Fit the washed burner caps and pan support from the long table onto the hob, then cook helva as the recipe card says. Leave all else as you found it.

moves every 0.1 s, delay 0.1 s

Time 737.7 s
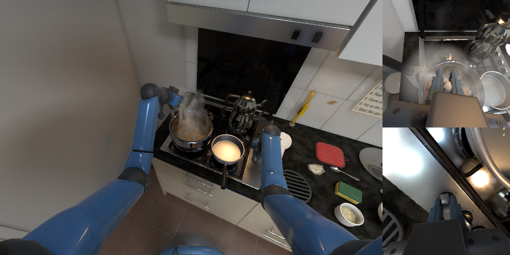C550 R590708368500600500443500582016e568640292 L491637411549564559577500436014e453632303 E500550

L503500487
L507500475
L514500471
L521500472
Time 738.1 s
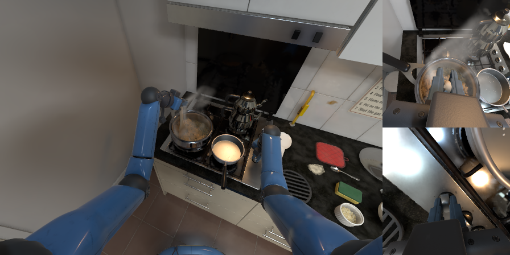C550 R590708368500600500443500582016e568640292 L495637402549564559577501436014e455637297 E500550

L528500476
L531500482
L533500489
L534500496
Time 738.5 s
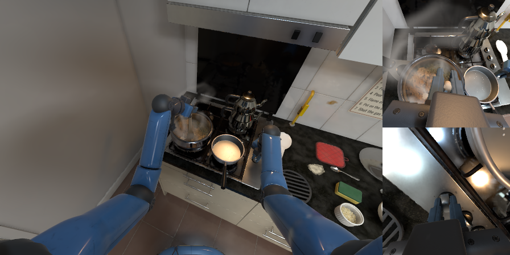C550 R590708368500600500443500582016e568640292 L508637394548564559577502436014e460640292 E500550

L531500505499500498500
L527500512
L520500519
L513499525
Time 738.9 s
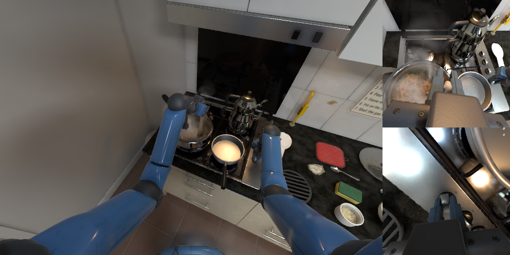C550 R590708368500600500443500582016e568640292 L520637399549564559577501436014e466635297 E500550

L504499530
L495499532
L486499533
L479499532
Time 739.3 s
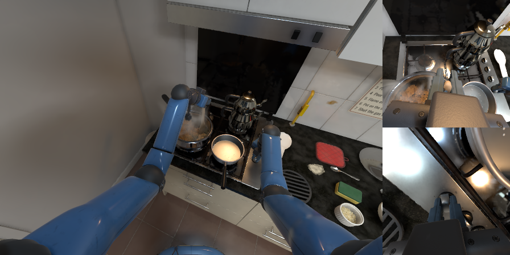C550 R590708368500600500443500582016e568640291 L519637412550564558577499436014e466627306 E500550

L473500528
L468500523
L465499517
L464499511
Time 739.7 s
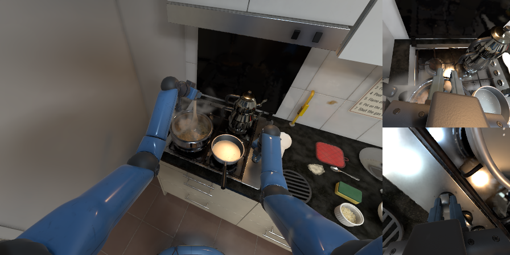C550 R590708368500600500443500582016e568640291 L506637423550564558577499436014e460621313 E500550

L465500503
L467501495
L472501487
L478501481
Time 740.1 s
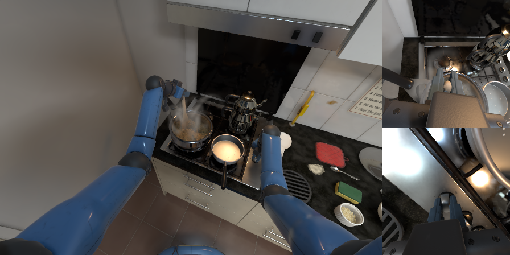C550 R590708368500600500443500582016e568640292 L492637421551563559577498436014e454625311 E500550

L486501475
L493500472
L499500481
hold
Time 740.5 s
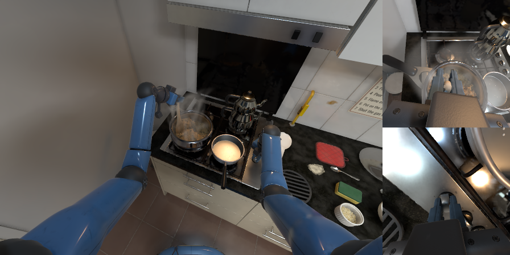C550 R590708368500600500443500582016e568640292 L488637411549564559577500436014e452632304 E500550

hold
hold
hold
hold
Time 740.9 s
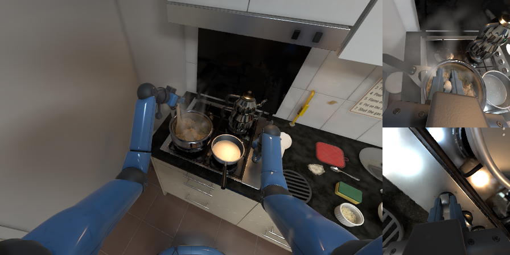C550 R590708368500600500443500582016e568640291 L489637411549564559577500436014e452632304 E500550

hold
hold
L499500500
L500500497
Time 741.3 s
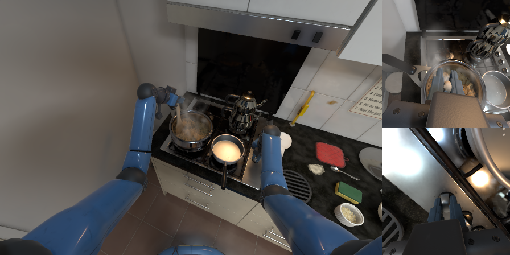C550 R590708368500600500443500582016e568640292 L489637411549564559577500436014e452632304 E500550

L505500485
L512500473
L520500469
L527500471
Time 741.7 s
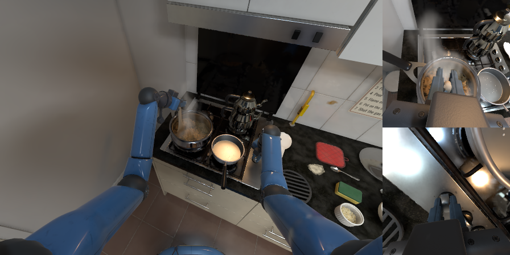C550 R590708368500600500443500582016e568640292 L494637401549564559577500436014e454637297 E500550

L531500476
L534500482
L535500490
L534500497
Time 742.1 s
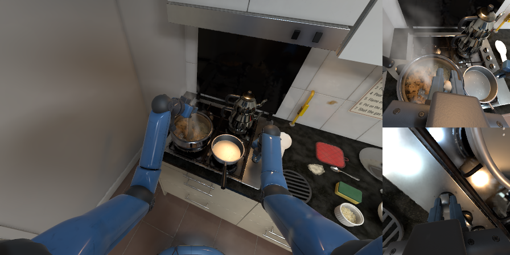C550 R590708368500600500443500582016e568640292 L508637393549564559577501436014e460640292 E500550

L531500505
L527500513
L520500520
L513499525
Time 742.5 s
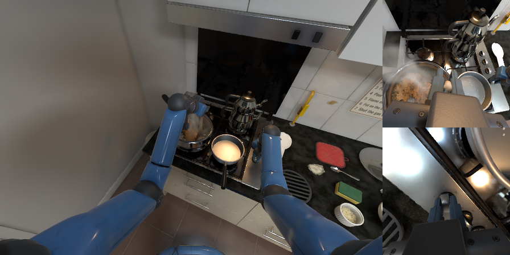C550 R590708368500600500443500582016e568640292 L520637398549565559577501436014e466635297 E500550

L504499530
L495499533500500499500
L486499533
L479499531
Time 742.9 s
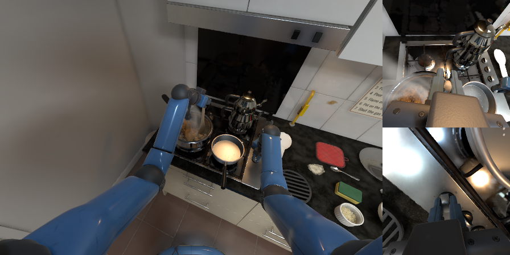C550 R590708368500600500443500582016e568640291 L519637412550564558577499436014e466627306 E500550

L472499528
L468500523
L465500516
L465499509
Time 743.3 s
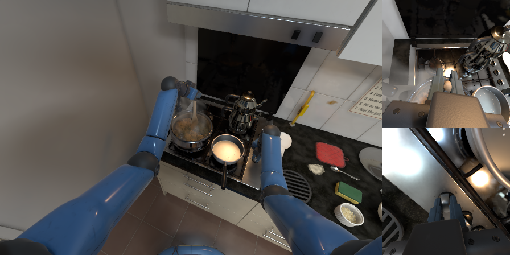C550 R590708368500600500443500582016e568640291 L506637422550564558577499436014e460621313 E500550

L467500501
L470500494
L476500486
L482500480
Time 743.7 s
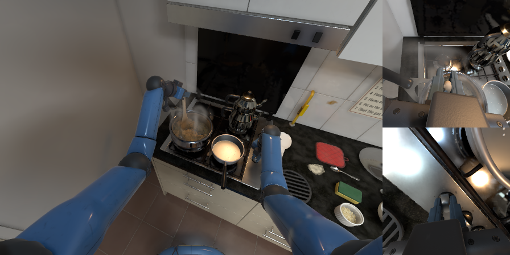C550 R590708368500600500443500582016e568640292 L493637420550564558577498436014e454625311 E500550

L491501476
L499500475
L502500484
L501500495
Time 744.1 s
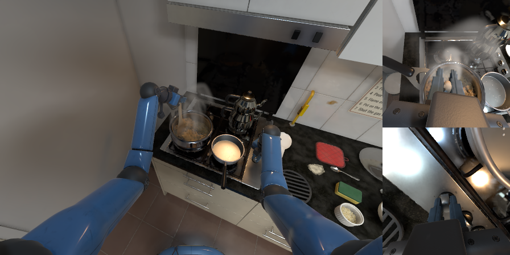C550 R590708368500600500443500582016e568640292 L491637411549564559577500436014e453632304 E500550

hold
L500500500
hold
hold
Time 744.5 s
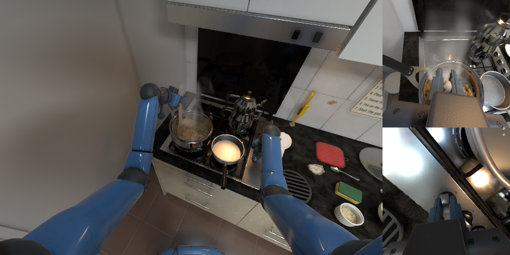C550 R590708368500600500443500582016e568640291 L491637410549564559577500436014e453632303 E500550

hold
hold
hold
L507500489
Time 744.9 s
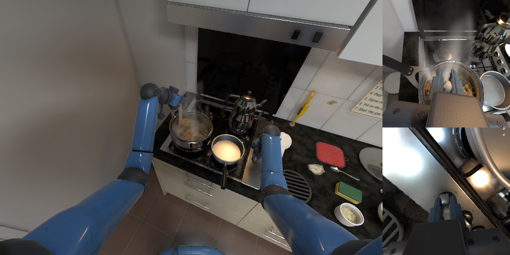C550 R590708368500600500443500582016e568640292 L491637410549564559577500436014e453632303 E500550

L514500478
L520500478
L522499483
L523500489
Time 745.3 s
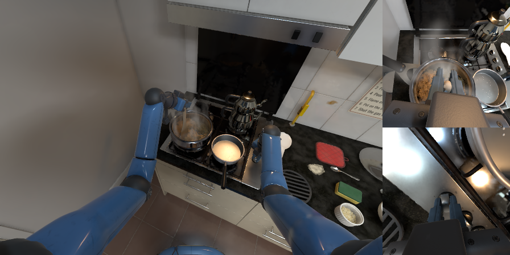C550 R590708368500600500443500582016e568640292 L501637401549564559577500436014e456636298 E500550

L522500495
L519500501
L515500506
L511499509
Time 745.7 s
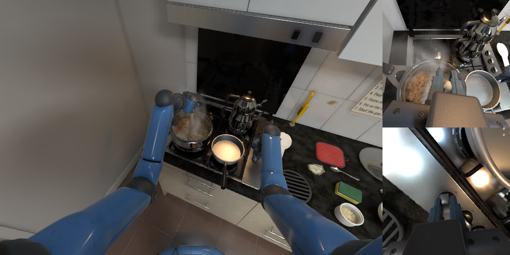C550 R590708368500600500443500582016e568640292 L509637402549564559577500436014e460635298 E500550

L507500510
L503500510
L500499510
L498499511
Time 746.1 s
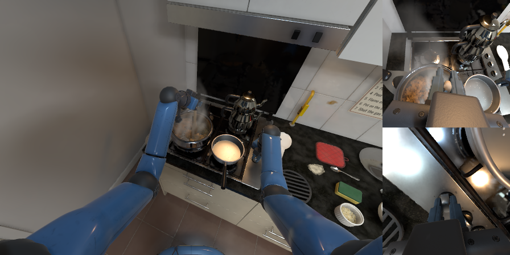C550 R590708368500600500443500582016e568640291 L510637407549564559577500436014e462632301 E500550

L498499511
L497500511
L495500511
L492499512
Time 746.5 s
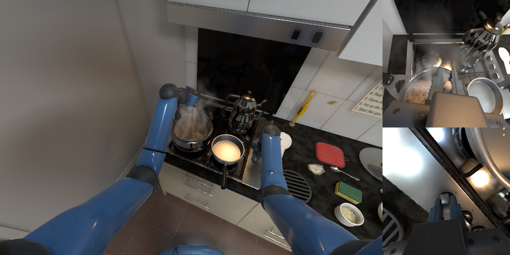C550 R590708368500600500443500582016e568640291 L509637411550564559577499436014e461629305 E500550

L490500512501500501500
L486499512
L482499511
L480500508
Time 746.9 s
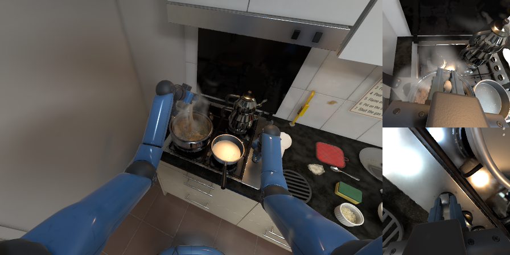C550 R590708368500600500443500582016e568640291 L503637416549564559577500436014e459627308 E500550

L478500504
L478500498
L480500492
L484500485
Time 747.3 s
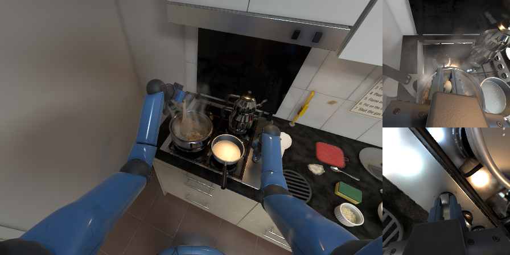C550 R590708368500600500443500582016e568640292 L493637415550564559577500436014e455628307 E500550

L489500482
L495500487
hold
hold
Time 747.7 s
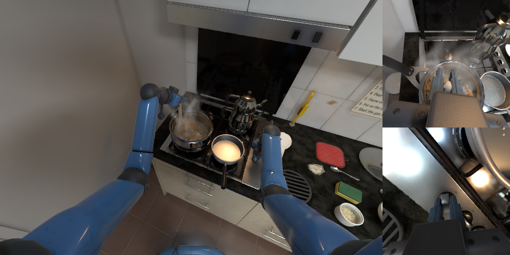C550 R590708368500600500443500582016e568640292 L491637410549564559577500436014e453632303 E500550

hold
hold
L499500500
hold
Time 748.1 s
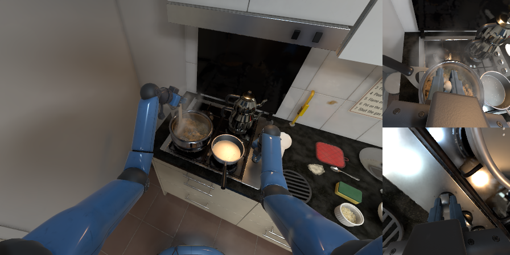C550 R590708368500600500443500582016e568640292 L491637410549564559577500436014e453632303 E500550

hold
hold
L503500488
L507500475
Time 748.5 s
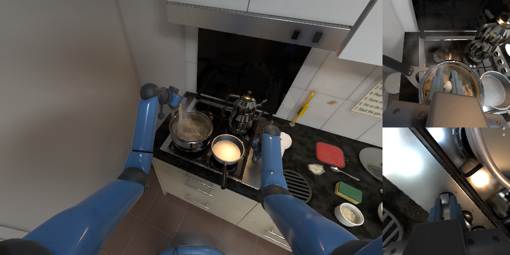C550 R590708368500600500443500582016e568640291 L492637408549564559577500436014e454633302 E500550

L514500470
L521500472
L528500477
L531500482
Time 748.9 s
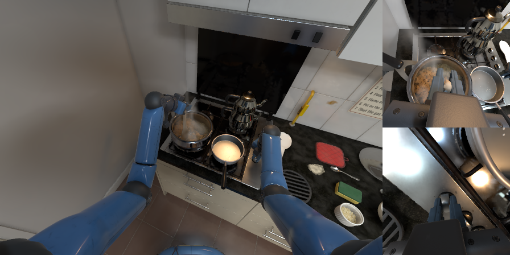C550 R590708368500600500443500582016e568640292 L501637397549564559577501436014e457639294 E500550

L533500489
L534500497499500499500
L531500505
L527499512
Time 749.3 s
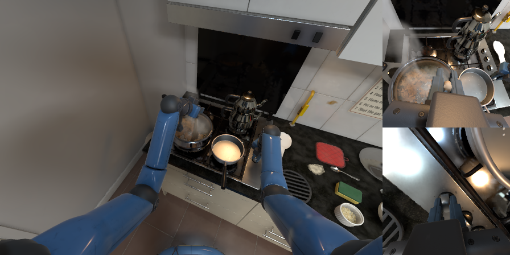C550 R590708368500600500443500582016e568640292 L515637395548564559577502436014e463638294 E500550

L520499519
L513500524
L504499529
L496499533
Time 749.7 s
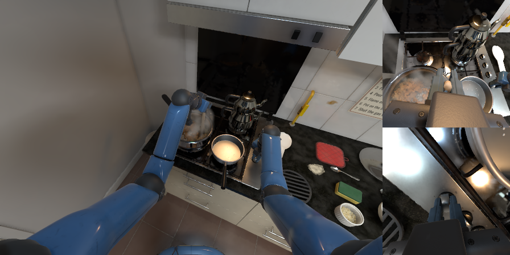C550 R590708368500600500443500582016e568640291 L521637405549564559577500436014e467631301 E500550

L486499533
L479500531
L472500528
L468499524
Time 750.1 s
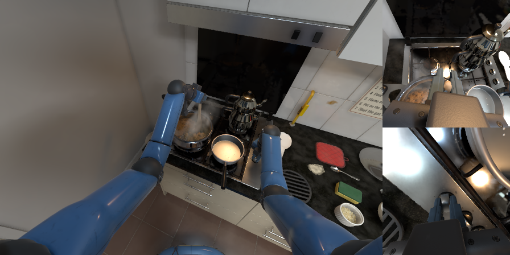C550 R590708368500600500443500582016e568640291 L512637420550564558577499436014e464623310 E500550

L465499517
L464499511
L465500503
L467500495
